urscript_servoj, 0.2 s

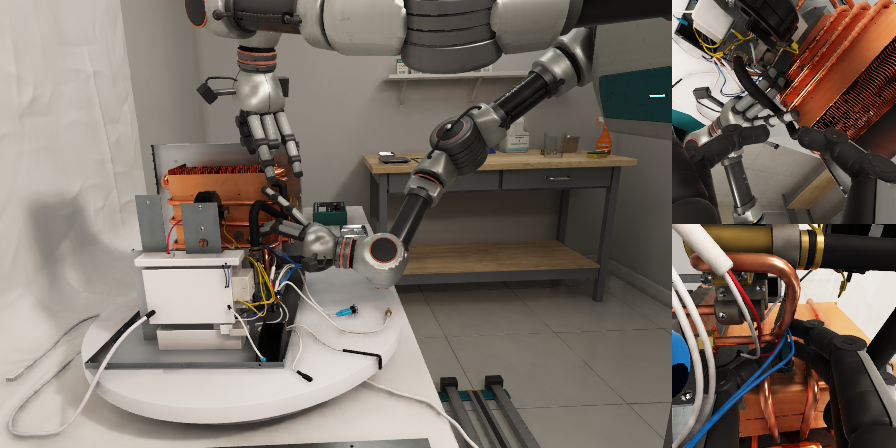R joints 57 -3 -119 44 -34 -72 132, 751 27 233, 99 -1 12, -12 9 99, 3, tips 0 -11 146, 23 9 147, 0 10 147, -23 92 137. L joints 82 13 -67 48 -102 85 -15, 733 60 393, 16 -25 -96, 66 -70 29, 23, tips 0 21 129, 23 -103 129, 0 -20 131, -23 -102 129. Torso joints 842. Base. Camera 475 794 475, 16 -95 -26, -99 -16 -3
servoj([0.9863, -0.0577, -2.0767, 0.7624, -0.5982, -1.2650, 2.3050]) # right
rq_move(249) # right
set_thumb([0.000, -0.011, 0.146]) # right
set_index([0.023, 0.009, 0.147]) # right
set_middle([0.000, 0.010, 0.147]) # right
set_ring([-0.023, 0.092, 0.137]) # right
servoj([1.4315, 0.2330, -1.1741, 0.8413, -1.7851, 1.4750, -0.2675]) # left
rq_move(208) # left
set_thumb([0.000, 0.021, 0.129]) # left
set_index([0.023, -0.103, 0.129]) # left
set_middle([0.000, -0.020, 0.131]) # left
set_ring([-0.023, -0.102, 0.129]) # left
set_torso([0.842])
set_base([0.000, 0.000, 0.0000])

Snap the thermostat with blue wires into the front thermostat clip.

servoj([0.9837, -0.0591, -2.0917, 0.7462, -0.6214, -1.2630, 2.3315]) # right
rq_move(255) # right
set_thumb([0.000, -0.006, 0.144]) # right
set_index([0.023, 0.005, 0.145]) # right
set_middle([0.000, 0.006, 0.146]) # right
set_ring([-0.023, 0.092, 0.138]) # right
servoj([1.4315, 0.2338, -1.1741, 0.8428, -1.7850, 1.4752, -0.2668]) # left
rq_move(207) # left
set_middle([0.000, -0.019, 0.131]) # left
set_ring([-0.023, -0.103, 0.129]) # left
